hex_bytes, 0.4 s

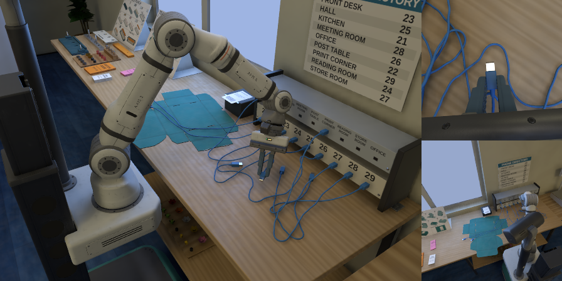R 168 679 866, -16 90 -40, -94 -1 35, 14. Base. Camera 745, 0 55 84, 100 0 0

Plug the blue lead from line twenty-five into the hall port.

8647F75CC9808014DAFFF800800800
